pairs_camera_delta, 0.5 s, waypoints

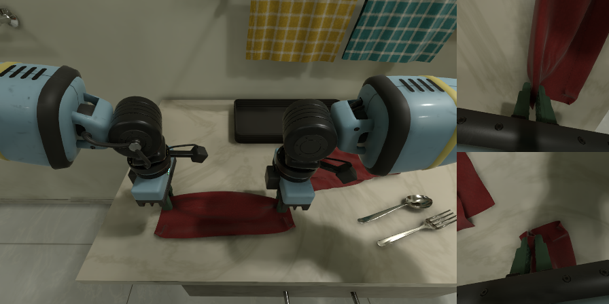R 117 115 433, 1 71 71, -1 71 -71, 9. L -136 111 438, 0 71 70, 0 70 -71, 10. Base. Head 0 45. Camera 1204, 0 -71 -71

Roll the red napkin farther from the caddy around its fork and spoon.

R: position x=+0 y=+0 z=+0 grip=-5 | L: position x=+0 y=+0 z=+0 grip=-5 | base forward=+0 left=+0 turn_left=+0.0
